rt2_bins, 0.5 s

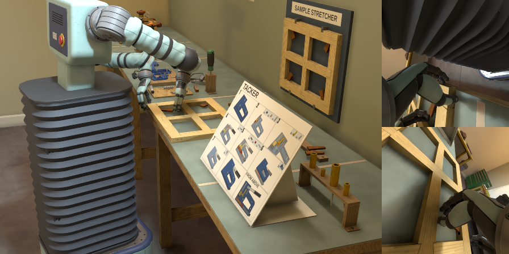R 383 -93 19, -13 12 -98, -68 -73 0, 13, tips 13 27 104, 17 52 105, 4 52 105. L 286 11 16, 24 -22 -94, 76 64 5, 38, tips 13 -14 105, 18 -64 105, 4 -65 105. Base. Camera -546 -1735 693, 48 79 -37, 86 -52 0

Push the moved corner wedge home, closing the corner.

0 119 136 126 128 128 128 212 128 128 128 128 128 128 128 128 128 132 124 128 128 128 128 133 128 128 128 128 128 128 128 128 128 128 128 128
